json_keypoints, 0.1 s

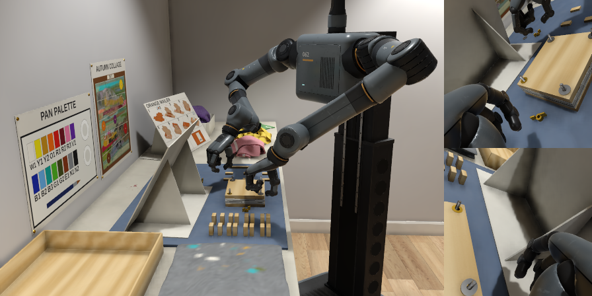R 459 -134 78, 0 0 -100, 99 17 0, 15, tips 17 24 107, 26 68 109, 6 43 75, -13 40 66. L 482 169 88, 0 0 -100, -47 88 0, 14, tips 17 -25 107, 26 -67 109, 6 -44 75, -13 -40 66. Base. Camera 1155 1179 557, -46 -85 -26, -88 48 -2
{"right": {"points": [458.8, -133.3, 198.2, 442.0, -136.8, 78.2, 476.5, -130.9, 78.3], "thumb": [16.9, 24.3, 107.3], "index": [25.9, 68.2, 108.9], "middle": [5.6, 43.4, 74.7], "ring": [-13.1, 40.0, 66.3]}, "left": {"points": [481.6, 168.6, 207.6, 474.2, 183.7, 87.6, 490.1, 154.0, 87.7], "thumb": [17.0, -25.3, 107.4], "index": [25.8, -67.1, 108.7], "middle": [5.6, -43.9, 74.6], "ring": [-13.1, -39.9, 66.2]}, "base": [0.0, 0.0, 0.000]}

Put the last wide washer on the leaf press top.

{"right": {"points": [469.1, -165.0, 191.6, 451.8, -166.0, 71.5, 487.2, -165.3, 71.6], "thumb": [17.0, 23.6, 107.4], "index": [26.1, 67.7, 108.8], "middle": [5.6, 43.7, 74.3], "ring": [-13.2, 40.1, 66.0]}, "left": {"points": [481.4, 168.3, 207.8, 473.9, 183.7, 87.8, 490.1, 153.5, 87.9], "thumb": [17.1, -25.2, 107.4], "index": [26.1, -67.2, 108.6], "middle": [5.6, -43.9, 74.7], "ring": [-13.2, -39.9, 66.3]}, "base": [-0.2, 0.0, 0.000]}
